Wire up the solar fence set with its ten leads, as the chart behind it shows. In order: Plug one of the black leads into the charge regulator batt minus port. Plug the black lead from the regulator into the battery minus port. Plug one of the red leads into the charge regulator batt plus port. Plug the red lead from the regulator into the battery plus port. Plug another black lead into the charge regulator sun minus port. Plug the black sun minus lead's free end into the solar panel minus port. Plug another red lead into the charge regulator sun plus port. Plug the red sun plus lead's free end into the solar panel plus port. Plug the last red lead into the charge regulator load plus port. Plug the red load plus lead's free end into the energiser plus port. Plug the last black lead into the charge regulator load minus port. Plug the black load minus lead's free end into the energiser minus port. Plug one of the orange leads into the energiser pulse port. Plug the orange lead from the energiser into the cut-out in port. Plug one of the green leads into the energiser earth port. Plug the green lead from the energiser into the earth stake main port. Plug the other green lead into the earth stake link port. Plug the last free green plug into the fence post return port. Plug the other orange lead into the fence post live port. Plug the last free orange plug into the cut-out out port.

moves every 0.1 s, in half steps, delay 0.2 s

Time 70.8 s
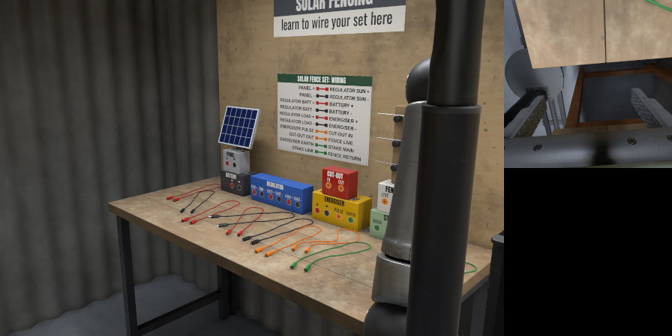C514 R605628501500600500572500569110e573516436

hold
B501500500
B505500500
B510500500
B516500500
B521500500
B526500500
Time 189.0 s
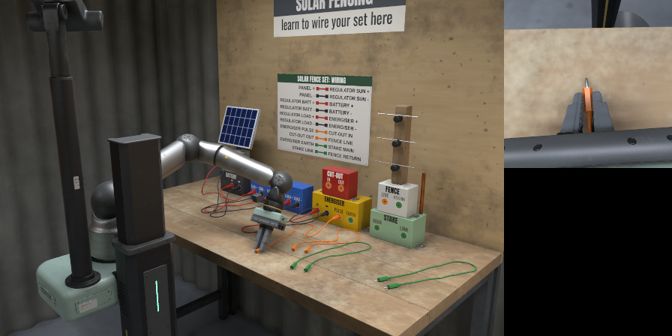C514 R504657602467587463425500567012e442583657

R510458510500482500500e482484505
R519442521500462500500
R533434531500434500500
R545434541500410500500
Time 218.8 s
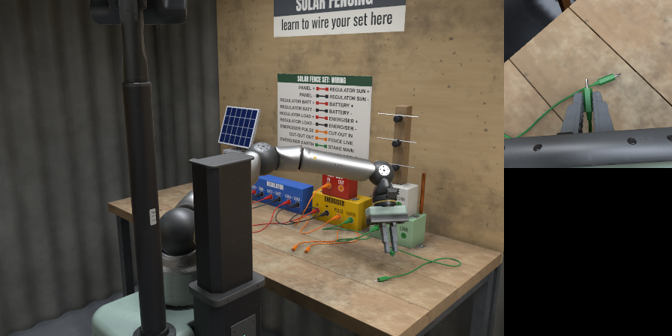C514 R598641561508587451401500483012e504578590

R516502561500406500500
R516502559500404500500
R518506559502404500500
R520508557502404500500
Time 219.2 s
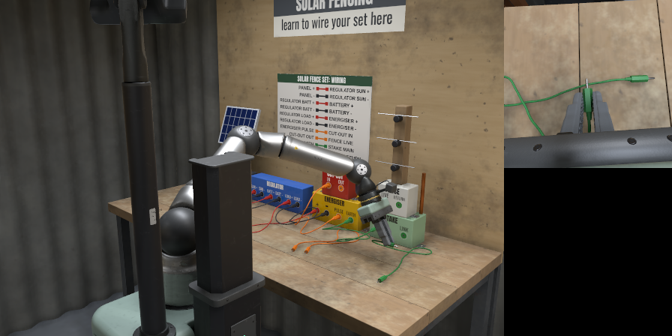C514 R601641575538587469438500422012e492564591

R524510557500406500500
R524512555500406502500
R528514553502406502500
R534514549502412500500
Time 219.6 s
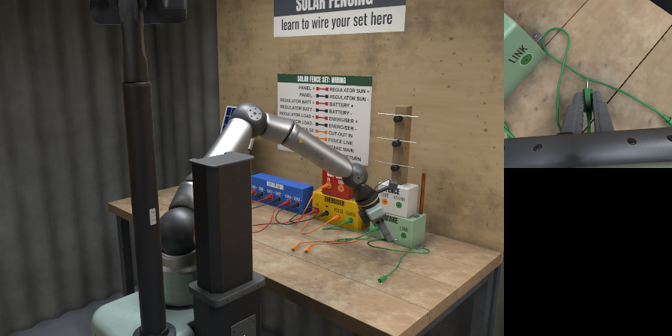C514 R605643587549587502506499400012e499547574

R535516541502436500500
R529518531502462500500
R521516521502482500500
R514512510
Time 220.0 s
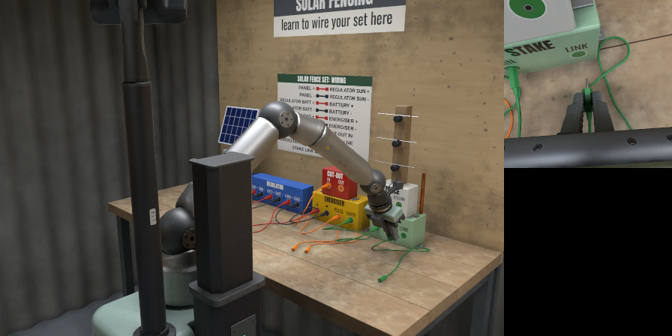C514 R612646598539587530562499422012e518546554

R506508504
hold
hold
hold
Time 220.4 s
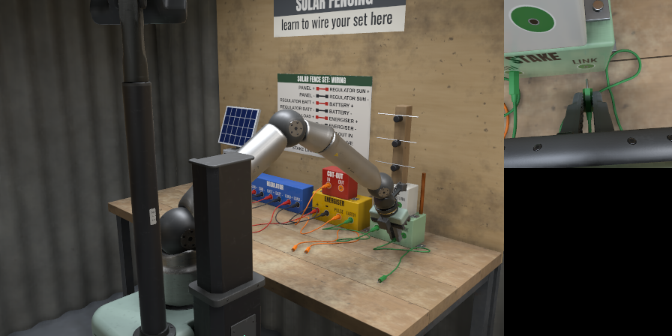C514 R615649602536587534569500427012e522550553

R506500506
R514500514
R517500517
R517500517
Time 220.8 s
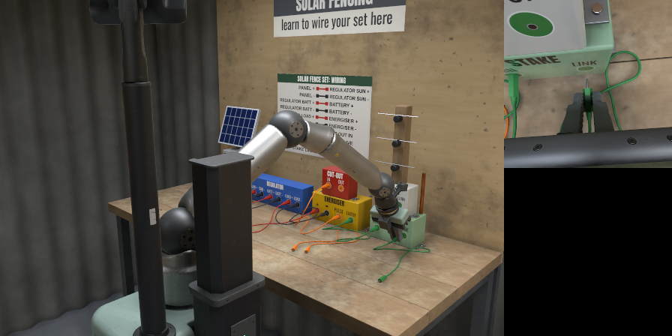C514 R616649602536587534568500427012e523550554

R521500521
R525500525
R519500519
hold
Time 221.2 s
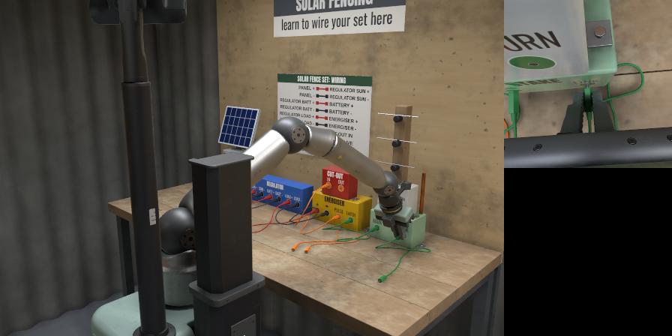C514 R620649606535587533568500427012e524555556

hold
R504500504
R498500500
R496500498
hold
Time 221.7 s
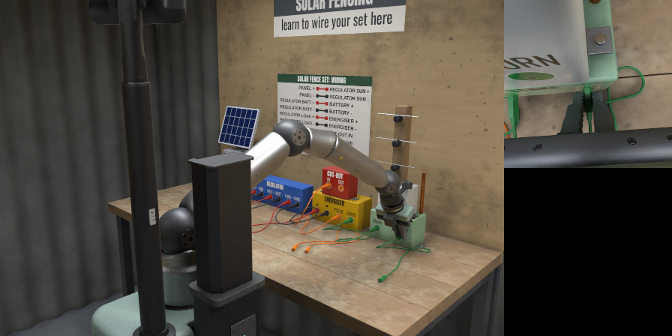C514 R620649607535588533568500427012e525557557

hold
R498498500500500502513
R500498500
R500496500
